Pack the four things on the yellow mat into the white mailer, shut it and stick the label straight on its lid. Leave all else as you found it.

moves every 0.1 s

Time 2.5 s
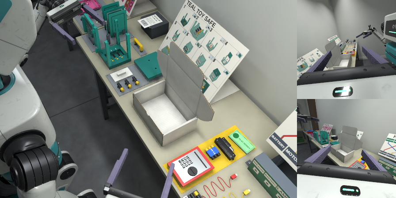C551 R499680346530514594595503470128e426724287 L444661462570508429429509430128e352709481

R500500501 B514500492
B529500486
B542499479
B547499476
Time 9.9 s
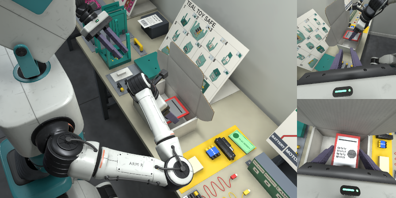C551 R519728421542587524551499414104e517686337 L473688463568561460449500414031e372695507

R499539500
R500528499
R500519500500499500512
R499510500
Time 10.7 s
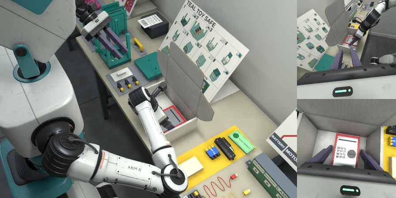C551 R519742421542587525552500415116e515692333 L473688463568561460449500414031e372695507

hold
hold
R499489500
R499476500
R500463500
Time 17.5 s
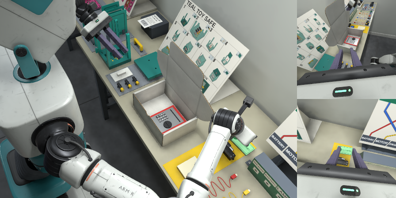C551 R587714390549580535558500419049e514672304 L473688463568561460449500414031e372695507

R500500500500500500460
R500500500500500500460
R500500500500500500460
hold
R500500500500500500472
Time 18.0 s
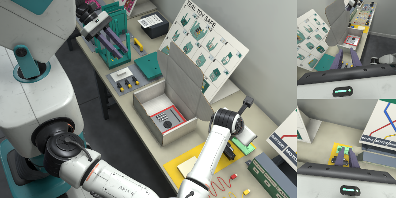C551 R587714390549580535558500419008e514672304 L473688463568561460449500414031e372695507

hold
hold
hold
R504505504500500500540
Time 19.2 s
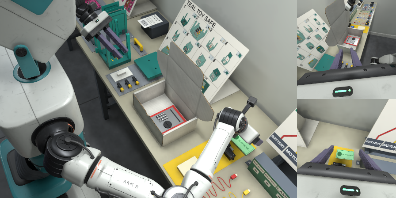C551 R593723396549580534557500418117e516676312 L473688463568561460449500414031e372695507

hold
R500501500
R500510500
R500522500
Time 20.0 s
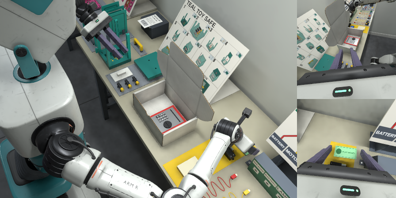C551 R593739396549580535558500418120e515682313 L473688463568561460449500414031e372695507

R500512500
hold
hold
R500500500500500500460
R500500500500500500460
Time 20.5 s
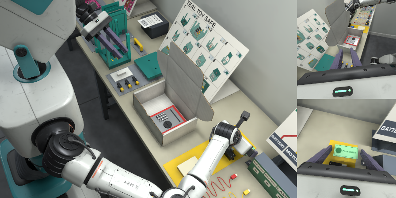C551 R593742396549580535558500418120e515683313 L473688463568561460449500414031e372695507

R500500500500500500460
R500499500500500500460
R500500499500500500460
R500500500500500500490
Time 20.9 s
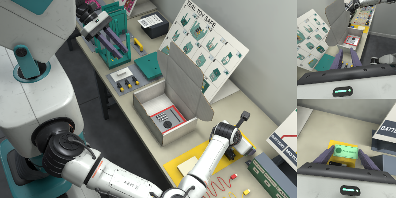C551 R593742396549580535558500418099e515683313 L473688463568561460449500414031e372695507

R500498500500500500490
R500487500500500500490
R500476500
R500473500
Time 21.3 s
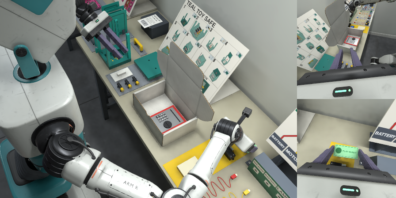C551 R593735396549580535558500418099e515681312 L473688463568561460449500414031e372695507

R500476500
R499486500
hold
hold
hold
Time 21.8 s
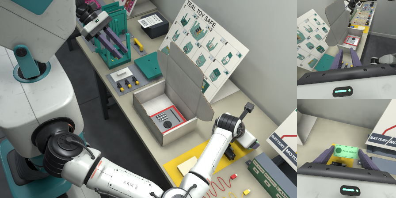C551 R593730396549580535558500418099e515679312 L473688463568561460449500414031e372695507

R501488500
R499474499
R492465491
R482465481
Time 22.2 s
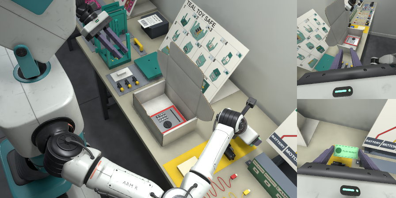C551 R592721394549580535558500418099e516676310 L473688463568561460449500414031e372695507

R469475475500500500500
R459488472
R454496471500501501500
R452498472500501501500
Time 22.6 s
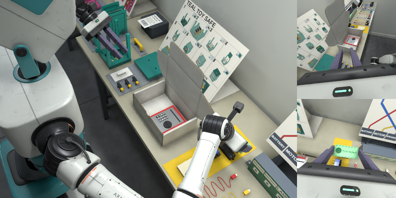C551 R576713382550579534557500418099e508670293 L473688463568561460449500414031e372695507

R450500477
R449500484500501501500
R454500505
R461501528499501501500e514508514
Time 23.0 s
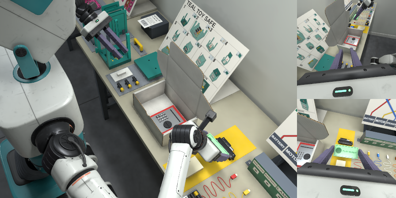C551 R555712376551579534556500417099e499665282 L473688463568561460449500414031e372695507

R468502543499501501500e529516534
R473501548500501501500
R475501549
R475501549500501500500
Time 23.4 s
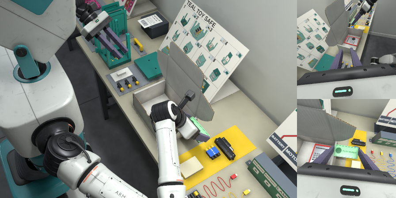C551 R542713396550580532554500416099e512673300 L473688463568561460449500414031e372695507

R476501550
R476501550500501500500
R476504549501501500500
R478511546501501500500
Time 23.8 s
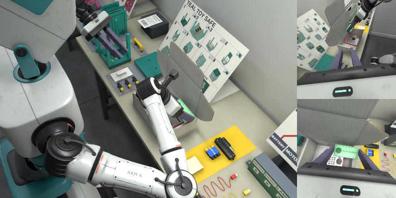C551 R531714417551580531553500415099e519680327 L473688463568562460449500414031e372695507

R487527534e499513535
R496542520
R501545509
R502539503
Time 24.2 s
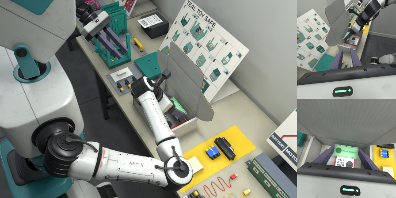C551 R528729428551580531552500415099e517687337 L473688463568562460449500414031e372695507

R501529500
R501520499500501500512
R500511499
hold
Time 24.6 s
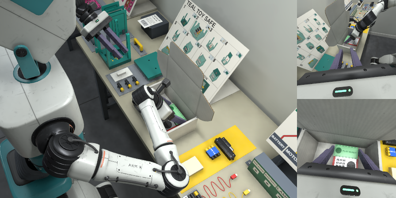C551 R528738428552580531551500414099e515691336 L473688463568561460449500414031e372695507

hold
hold
hold
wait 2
R500489500
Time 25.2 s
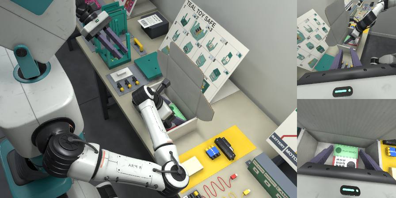C551 R528738428551580531552500414111e515691335 L473688463568561460449500414031e372695507

R499475499
R498462499
R497456496
R500455489500499500500e508477495
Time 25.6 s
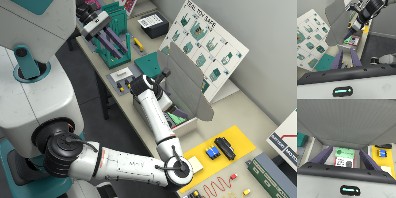C551 R527721426551580531552500415111e518685337 L473688463568561460449500414031e372695507

R505460479500499500504
R513474467500499500500
R520490458500499500507
R523499454500499500500
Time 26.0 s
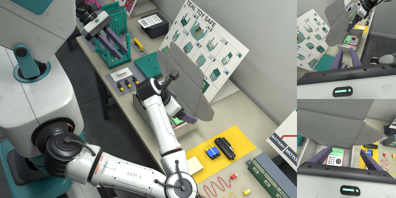C551 R534712411551580532553500415118e519678322 L473688463568561460449500414031e372695507

R523500454500499499503
R523501454500498499500
R523501454500498500503
R524501453500499500500
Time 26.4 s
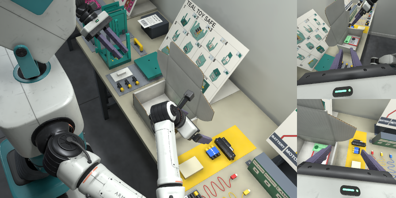C551 R544712391551579534556500417124e510673297 L473688463568561460449500414031e372695507

R524500454500499500503
R527500457500499500500
R531501463500499499500
R538503482
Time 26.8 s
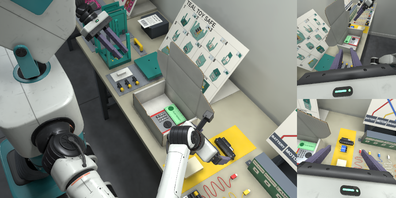C551 R558713374551579535557500418127e498664280 L473688463568561460449500414031e372695507

R544504502
R544507517500500500500e524516527
R538510523e525514531
R527512521
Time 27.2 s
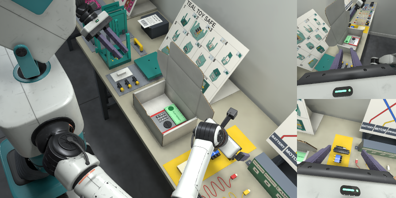C551 R575716381550579536558500418127e505669290 L473688463568561460449500414031e372695507

R516512515
R507508508
R502502503
hold
hold
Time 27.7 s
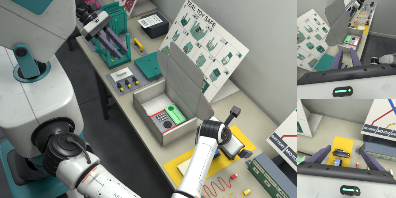C551 R578719384550579535557500418127e508672294 L473688463568561460449500414031e372695507

R500509500
R500519501
R499529503
R498533505500501500500
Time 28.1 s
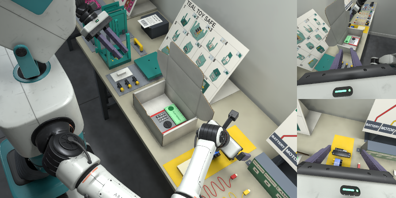C551 R578726385551579535557500418127e508674295 L473688463568561460449500414031e372695507

R495534509
R493531512
R495525508
R497518504
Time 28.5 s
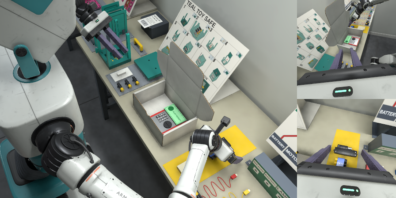C551 R576739389551579535557500418127e508680298 L473688463568561460449500414031e372695507

R499509501
hold
hold
R500499500500500500460
R500500500500500500460
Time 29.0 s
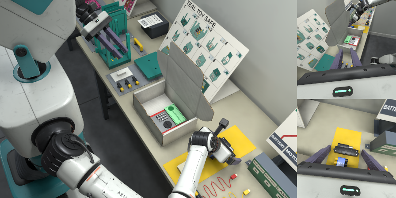C551 R575742389551579535557500418127e508681298 L473688463568561460449500414031e372695507

R500500500500500500460
R500500500500500500460
R500500500500500500490
R500500500500500500490
R500498500500500500490
R501491499
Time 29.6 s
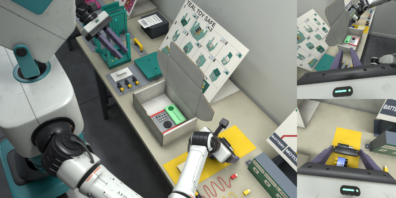C551 R575742389551579535557500418107e508681298 L473688463568561460449500414031e372695507

R502481497
R504474492
R507472488
R506475490
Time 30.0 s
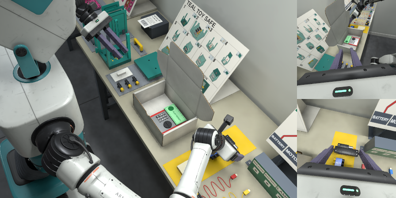C551 R577732386551579535557500418107e508677296 L473688463568561460449500414031e372695507

R503481495
R501490499
hold
hold
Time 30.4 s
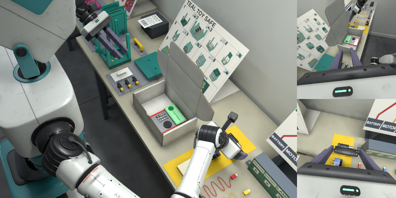C551 R578726384551579535557500418107e508675295 L473688463568561460449500414031e372695507

R500500500
R500498500
R500489499
R499478496
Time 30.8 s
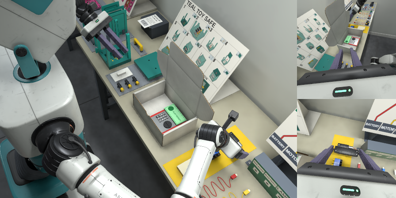C551 R578723384551579535557500418107e508674295 L473688463568561460449500414031e372695507

R489472489
R477472482
R465481477500501500500
R458491478
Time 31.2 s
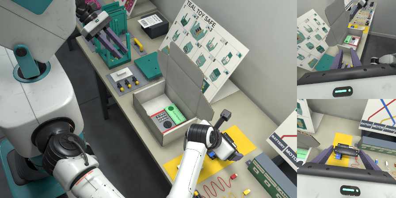C551 R567713376552578534556500417107e503668286 L473688463568561460449500414031e372695507

R456496491500501501500
R456499507
R463501526499501501500e514508515
R472501540e528517532
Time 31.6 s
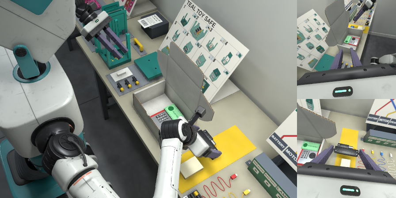C551 R549712381552579533555499416107e500666283 L473688463568561460449500414031e372695507

R477501546500501500500
R477501546
R476500546501501500500
R477500546
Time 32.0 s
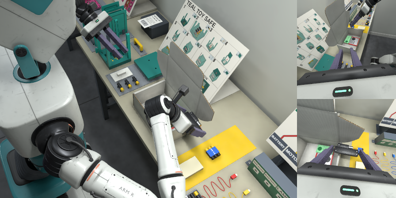C551 R539713401552579533553500415107e513675304 L473688463568562460449500414031e372695507

R477501546
R477501546500501500500
R477505545e510508556
R479511542
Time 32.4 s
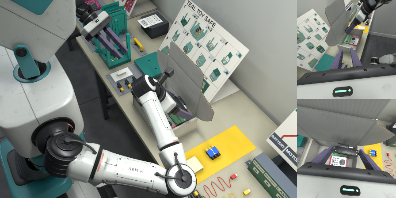C551 R529715421553579532552500415107e519681329 L473688463568562460449500414031e372695507

R486526529
R492539515
R497540505501500500500
R499534501
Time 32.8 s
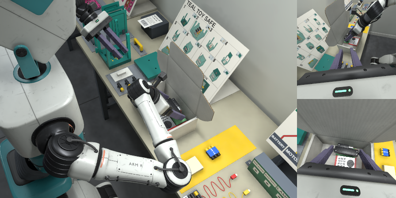C551 R525730427553579532552500414107e517688337 L473688463568561460449500414031e372695507

R500525500
R500517500500500500512
R500509499
hold
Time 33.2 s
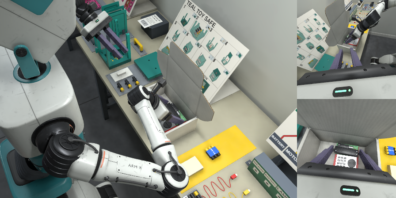C551 R525736427553579532552500414107e515692335 L473688463568561460449500414031e372695507

R500500500
hold
hold
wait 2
R500488500
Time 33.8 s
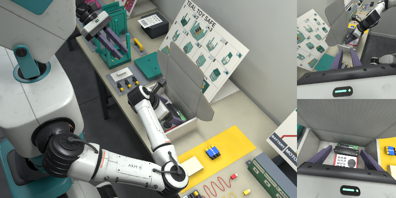C551 R525736427553579532552500414119e515692335 L473688463568561460449500414031e372695507

R500475499
R500462500
R502455497500500500495
R507458486499500501500e508477493
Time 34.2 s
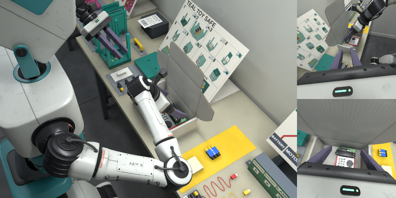C551 R526721427553578532552500415119e518686337 L473688463568561460449500414031e372695507

R513467473499500501487e506478475
R519482462499500502500
R522495455499500502493
R523501452499500502500
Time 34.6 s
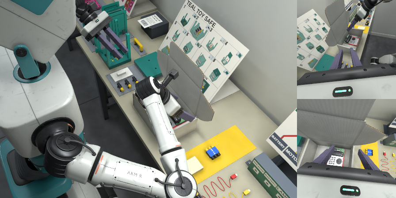C551 R533712411551580531552500415099e518678321 L473688463568561460449500414031e372695507

R523502452499500502493
R523501452
R523501452499500501492
R525502454498500502500
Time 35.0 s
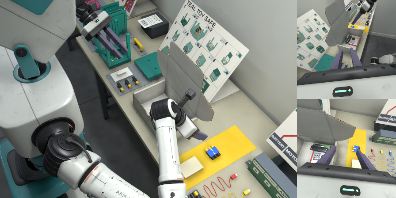C551 R544712390549582531552500415084e509673296 L473688463568561460449500414031e372695507

R528504459
R532510480499500501500
R534515502
R528515514e513509519
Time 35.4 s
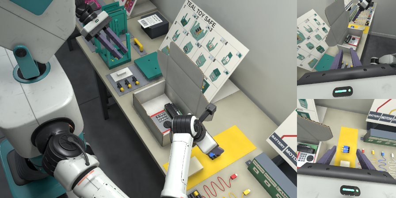C551 R558716381547583529553500415084e505671290 L473688463568561460449500414031e372695507

R518510514500501500497
R509504509500501500497
hold
hold
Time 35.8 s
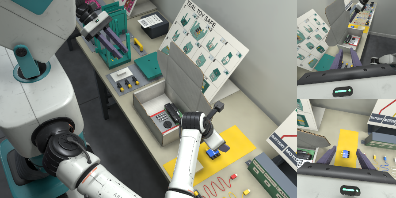C551 R563719385547583529552500415081e508672295 L473688463568561460449500414031e372695507

hold
hold
hold
R500513500
R500527499
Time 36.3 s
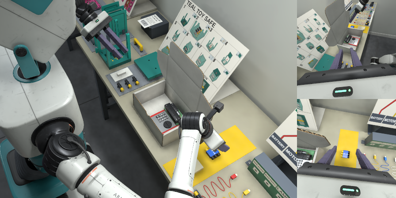C551 R563721385547583529552500415081e508673295 L473688463568561460449500414031e372695507

R501539499500500499500
R501544499
R500538500
R500527500
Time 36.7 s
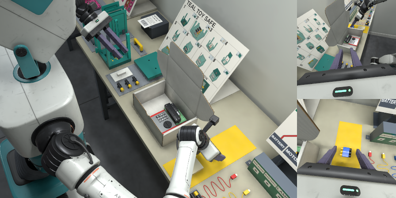C551 R563738385548583529552500415081e507678294 L473688463568561460449500414031e372695507

R499514500
hold
R500500499
R501500499500499500460
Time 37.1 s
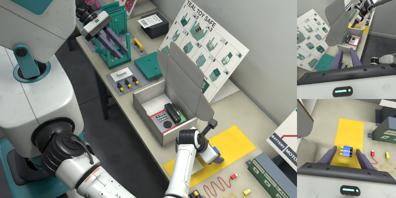C551 R563742385548583529552500415081e506679295 L473688463568561460449500414031e372695507

R500500500500499500460
R500500500500500500460
hold
R500500500500500500460
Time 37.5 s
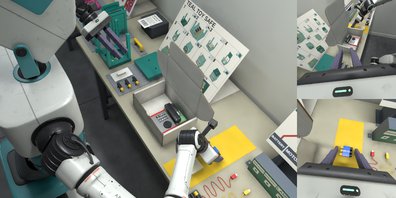C551 R563742385548583529553500415058e506679294 L473688463568561460449500414031e372695507

R500500500500500500460
R500500500500500500490
R500500500500500500490
R500498500500500500490
R500488500
R500476500
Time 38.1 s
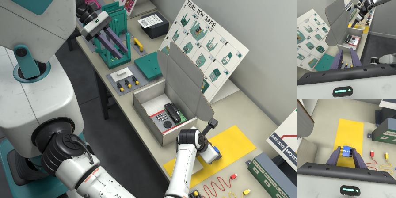C551 R563740385548583529553500415049e506679294 L473688463568561460449500414031e372695507

R500473500
R500476500
R500486500
hold
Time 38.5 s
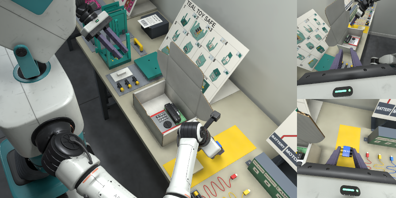C551 R563730385548583529553500415049e507676294 L473688463568561460449500414031e372695507

hold
hold
R500488500
R499476500
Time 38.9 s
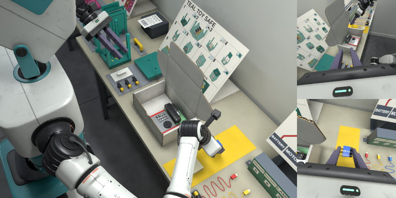C551 R563727385548583529553500415049e507675294 L473688463568561460449500414031e372695507

R492470496500495501500
R485472490500489501500
R480479487501485500500
R477487486501483500500
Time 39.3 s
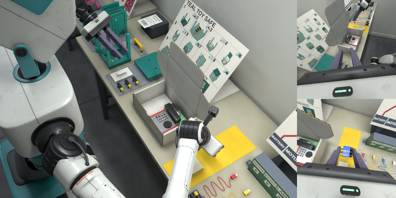C551 R556716380542583537566500425049e503669287 L473688463568561460449500414031e372695507

R476491487500482501500
R476492490500482500500
R475494500500482500500
R474496512500482500500
